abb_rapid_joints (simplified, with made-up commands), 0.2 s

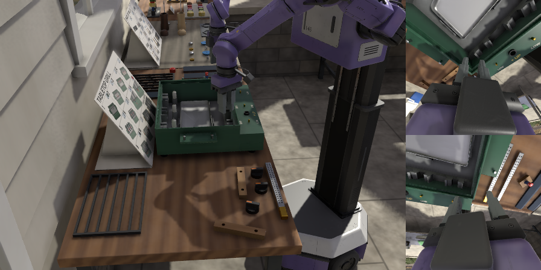R joints 147 43 21 125 -48 -63 66, 415 -245 195, 0 0 -100, 0 -100 0, 60. L joints 125 -3 30 82 -14 -59 -23, 540 50 167, 0 0 -100, -98 -19 0, 25. Torso joints 808. Base. Camera 1126 1092 814, -36 -76 -53, -90 44 -2
T_ROB_R: MoveAbsJ [147.1,43.0,21.3,124.6,-48.5,-62.6,65.8], v10, fine, tool0;
T_ROB_R: g_MoveTo 60.0;
T_ROB_L: MoveAbsJ [125.1,-2.8,30.1,81.9,-14.4,-59.0,-22.7], v10, fine, tool0;
T_ROB_L: g_MoveTo 24.7;
Set_torso [808.3];
Set_base [0.0,0.0,0.0];

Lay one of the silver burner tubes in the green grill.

T_ROB_R: MoveAbsJ [149.0,44.3,16.5,126.7,-46.0,-63.1,69.5], v100, fine, tool0;
T_ROB_R: g_MoveTo 42.0;
T_ROB_L: MoveAbsJ [128.5,0.7,28.0,87.9,-15.3,-56.2,-22.3], v150, fine, tool0;
Set_base [-0.3,0.0,0.0];
